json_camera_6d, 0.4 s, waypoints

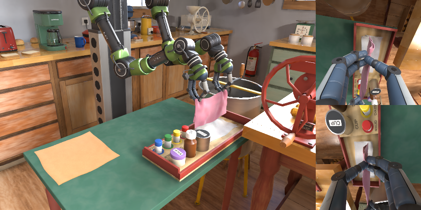R 176 -28 1038, 6 94 33, -69 -19 69, 0, tips 0 -8 141, 12 4 143, -12 1 145. L 315 -74 1146, 7 94 34, 72 19 -67, 0, tips 0 -1 140, 12 -10 145, -12 -9 145. Base. Camera 582, 2 -91 -41
{"right": {"position": [0.176, -0.028, 1.038], "rotation": [-0.716, 0.269, -0.644, -0.695, -0.193, 0.693], "gripper": 0.000, "thumb": [0.000, -0.008, 0.141], "index": [0.012, 0.004, 0.143], "middle": [-0.012, 0.001, 0.145]}, "left": {"position": [0.315, -0.074, 1.146], "rotation": [0.688, -0.288, 0.666, 0.723, 0.186, -0.666], "gripper": 0.000, "thumb": [0.000, -0.001, 0.140], "index": [0.012, -0.010, 0.145], "middle": [-0.012, -0.009, 0.145]}, "base": [0.000, 0.000, 0.000]}

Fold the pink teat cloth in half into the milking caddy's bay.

{"right": {"position": [0.226, -0.003, 0.996], "rotation": [-0.717, 0.270, -0.643, -0.694, -0.184, 0.696], "gripper": 0.000, "thumb": [0.000, 0.007, 0.133], "index": [0.012, -0.005, 0.138], "middle": [-0.012, -0.015, 0.136]}, "left": {"position": [0.362, -0.050, 1.106], "rotation": [0.688, -0.287, 0.667, 0.722, 0.174, -0.670], "gripper": 0.000, "thumb": [0.000, -0.014, 0.132], "index": [0.012, 0.004, 0.138], "middle": [-0.012, 0.008, 0.137]}, "base": [0.000, 0.000, 0.000]}
